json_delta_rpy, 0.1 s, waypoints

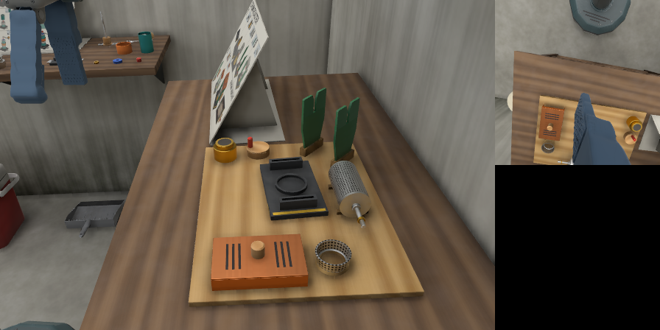R 526 -51 1165, 0 0 -100, 0 100 0, 90. Base. Camera 819 -556 1362, -9 83 -55, 100 9 -4

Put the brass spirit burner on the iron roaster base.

{"arm": {"position": {"x": 3.6, "y": 0.2, "z": -1.8}, "rotation": {"roll": 0.0, "pitch": 0.2, "yaw": 0.0}}, "base": {"forward": 54.5, "left": 5.4, "turn_left": 2.1}}
